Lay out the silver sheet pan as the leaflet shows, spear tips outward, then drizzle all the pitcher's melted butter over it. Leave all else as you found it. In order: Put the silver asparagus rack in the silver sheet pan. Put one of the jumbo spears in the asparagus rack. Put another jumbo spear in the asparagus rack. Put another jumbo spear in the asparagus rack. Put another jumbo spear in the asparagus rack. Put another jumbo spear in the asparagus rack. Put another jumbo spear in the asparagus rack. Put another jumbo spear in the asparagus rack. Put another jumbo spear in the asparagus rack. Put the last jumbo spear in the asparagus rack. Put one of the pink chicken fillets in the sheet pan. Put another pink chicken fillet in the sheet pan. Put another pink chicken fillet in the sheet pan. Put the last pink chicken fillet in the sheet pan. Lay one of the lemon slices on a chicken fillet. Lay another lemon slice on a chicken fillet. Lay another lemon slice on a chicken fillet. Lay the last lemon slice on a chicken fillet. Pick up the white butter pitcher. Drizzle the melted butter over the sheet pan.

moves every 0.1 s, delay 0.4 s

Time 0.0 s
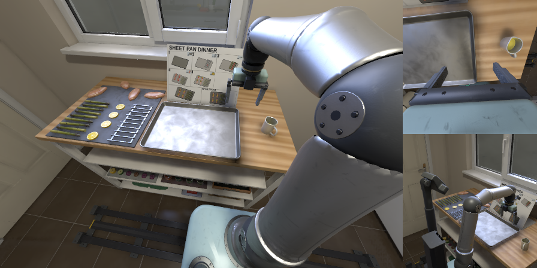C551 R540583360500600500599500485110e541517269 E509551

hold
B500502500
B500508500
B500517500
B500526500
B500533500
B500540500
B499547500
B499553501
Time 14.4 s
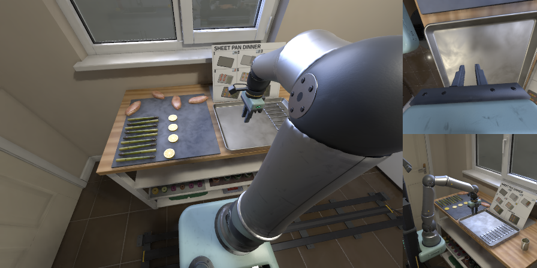C551 R546605356500600501486499599024e534516272 E492551

R449500482
R448500482500501500500
R448500482
R449500482
R449500483
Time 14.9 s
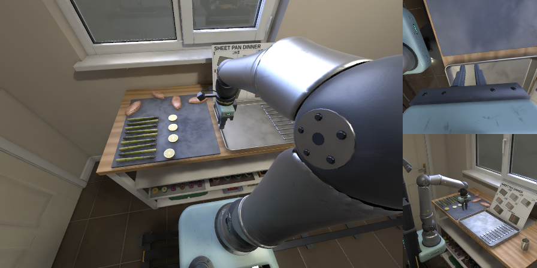C551 R517605346500600500487500599021e531515262 E492551

R448500483
R448500482
R448500482
R449500482
R449500482500501501500
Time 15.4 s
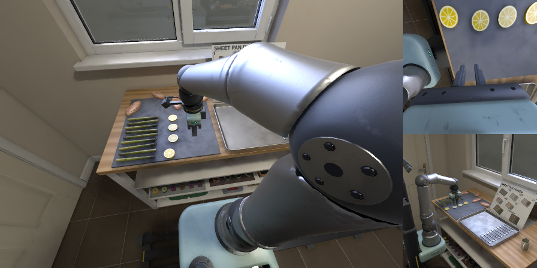C551 R488605336501600500488500599021e529515260 E492551

R448500482
R448501482
R448503482
R450506483
R458510486500500500500
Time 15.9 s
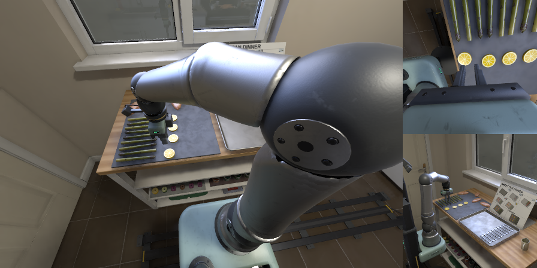C551 R460605326500600501489499599021e525516268 E492551

R468511489
R482507494
R494502498
hold
hold
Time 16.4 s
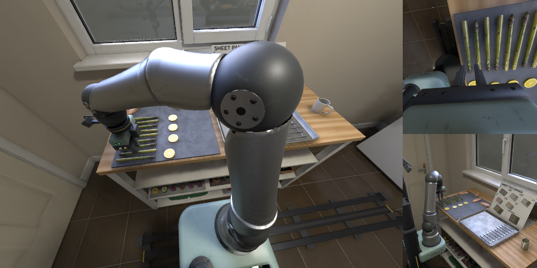C551 R434608317501600500489500599021e514519282 E492551

hold
hold
hold
R501500500
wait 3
R497514500
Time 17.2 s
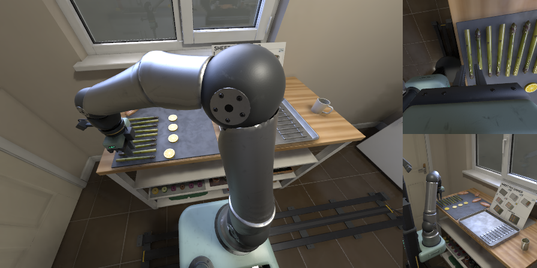C551 R431609316500600500489500599021e511521284 E492551

R495527500
R497529500
R500523500
R500517500
R500511500
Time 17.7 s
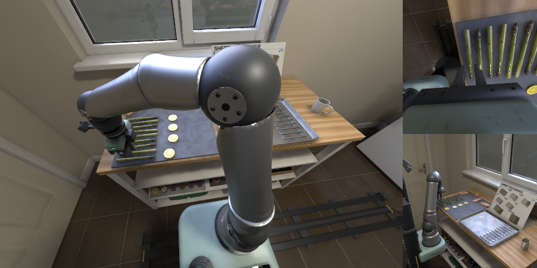C551 R431613316500600500489500599021e510521285 E492551

R500505500
hold
R500500500
R500500500500500500495
hold
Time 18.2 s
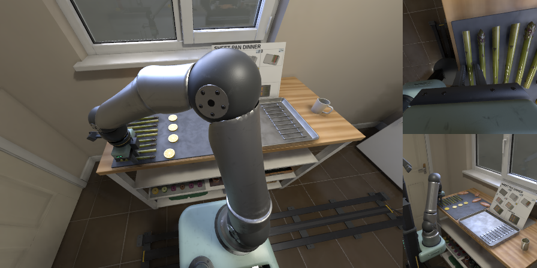C551 R430623316500600500489500599021e507523289 E492551

R500500500500500500495
hold
R500500500500500500496
hold
R500500500500500500496
hold
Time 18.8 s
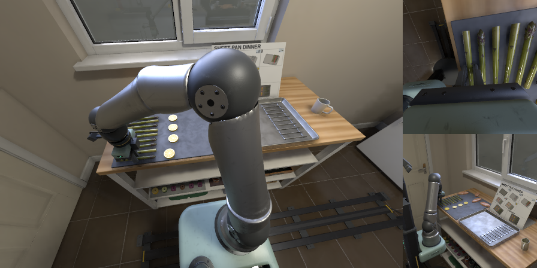C551 R430623316500600500489500599013e506523289 E492551

hold
R501482500
R506465501
R521462503
R535469507
R546480508
R551491509
R553497509499499500500
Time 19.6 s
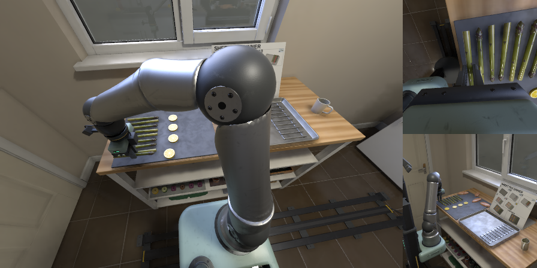C551 R432614316500600501489499599012e509522286 E492551

R553499509
R553500510
R553500510
R553500509
R554500509
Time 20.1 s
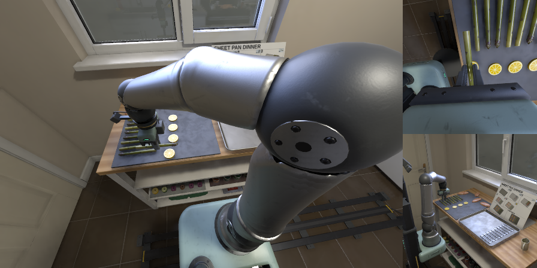C551 R459606321499600500488500599012e523516269 E492551

R553500510500499499500
R553500510
R553500509
R553500509
R553500510
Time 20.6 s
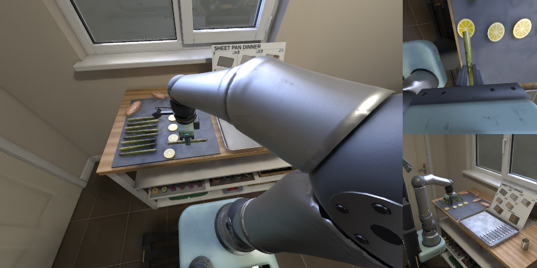C551 R488606327499600500488500599012e530515254 E492551

R554500510
R553500510
R553500510
R553500510
R553500510500499499500
